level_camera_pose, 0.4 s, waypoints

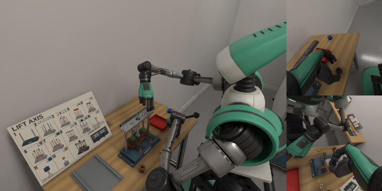R 37 512 730, 1 100 1, 11 1 -99, 19, tips 16 30 124, 23 64 125, 6 64 125, -10 43 56, -22 42 51. L 212 688 735, 17 99 2, 11 0 -99, 45, tips 15 -17 124, 24 -77 126, 6 -77 126, -10 -40 66, -22 -39 60. Base. Camera 1498, 1 51 86, 100 -1 0
R509628433501600501511501401019t500500500i500500500m500500500r500500500l500500500 L553672434517599502511500401045t500500500i500500500m500500500r500500500l500500500 B500500500

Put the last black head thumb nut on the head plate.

R509628433501600501511501401004t502526490i498486495m499487495r500499500l501500500 L553675434516599502511500401045
